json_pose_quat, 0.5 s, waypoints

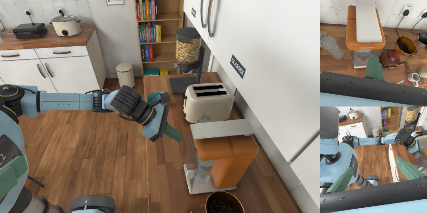R 298 -162 605, -10 86 -51, 99 12 1, 110. L 606 68 337, 73 -21 -65, -27 -96 1, 0. Camera 527 -273 799, 5 73 -68, 100 -9 -2
{"right": {"position": [0.298, -0.162, 0.605], "rotation": [0.368, -0.575, -0.651, -0.332], "gripper": 0.110}, "left": {"position": [0.606, 0.068, 0.337], "rotation": [0.060, 0.901, -0.120, 0.411], "gripper": 0.000}}

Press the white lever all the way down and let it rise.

{"left": {"position": [0.638, 0.079, 0.404], "rotation": [0.058, 0.905, -0.121, 0.404]}}
